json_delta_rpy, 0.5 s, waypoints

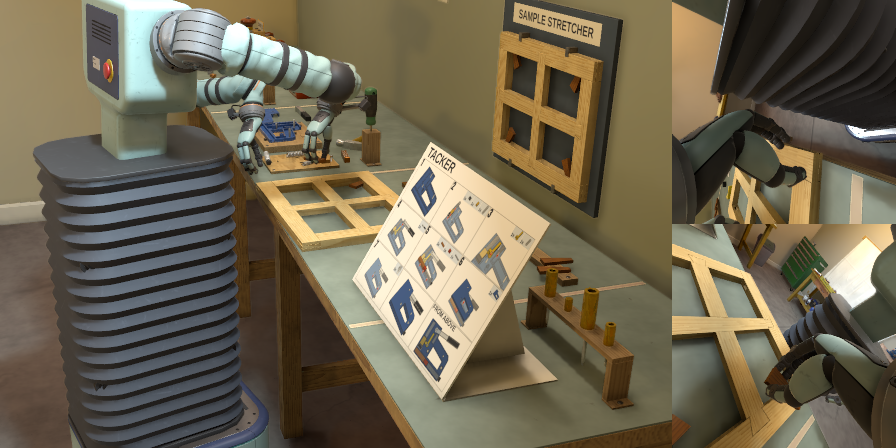R 409 -72 92, -2 -4 -100, -96 -28 3, 17, tips 13 23 104, 18 53 105, 3 52 105. L 284 23 65, 25 -21 -95, 74 67 5, 38, tips 13 -14 105, 18 -64 105, 3 -65 105. Base. Camera -546 -1735 693, 48 79 -37, 86 -52 0

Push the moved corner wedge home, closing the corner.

{"right": {"position": {"x": -35.4, "y": -8.5, "z": -27.4}, "rotation": {"roll": 0.3, "pitch": 0.4, "yaw": 21.1}, "grip": 0.02, "thumb": {"thumb_x": 0.7, "thumb_y": 14.5, "thumb_z": -4.1}, "index": {"index_x": -0.7, "index_y": -9.9, "index_z": -3.0}, "middle": {"middle_x": 0.4, "middle_y": -4.3, "middle_z": -1.5}}, "left": {"position": {"x": -3.8, "y": -7.4, "z": -4.8}, "rotation": {"roll": -0.4, "pitch": -0.4, "yaw": -1.8}, "grip": 0.48, "thumb": {"thumb_x": 0.2, "thumb_y": 0.3, "thumb_z": 0.0}, "index": {"index_x": 0.0, "index_y": 0.4, "index_z": 0.0}, "middle": {"middle_x": 0.1, "middle_y": 0.5, "middle_z": -0.1}}, "base": {"forward": -0.1, "left": 0.1, "turn_left": 0.1}}
